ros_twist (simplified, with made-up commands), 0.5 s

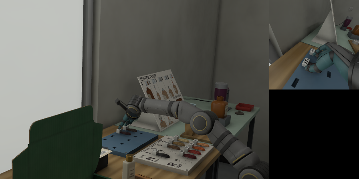R 702 -194 38, 58 -1 -81, -1 -100 0, 28, tips 13 11 105, 13 67 106, 5 36 62. Base. Camera -80 1161 521, 47 -86 -19, -87 -48 5

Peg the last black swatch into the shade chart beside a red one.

twist: {linear: {x: 0.033, y: -0.001, z: -0.041}, angular: {x: 0.00, y: 0.00, z: 0.00}}
gripper: {position: 0.014}
thumb: {thumb_x: 0.000, thumb_y: 0.018, thumb_z: 0.000}
index: {index_x: 0.000, index_y: -0.020, index_z: 0.000}
middle: {middle_x: 0.000, middle_y: 0.000, middle_z: 0.000}
cmd_vel: {linear: {x: 0.000, y: 0.000}, angular: {z: 0.000}}
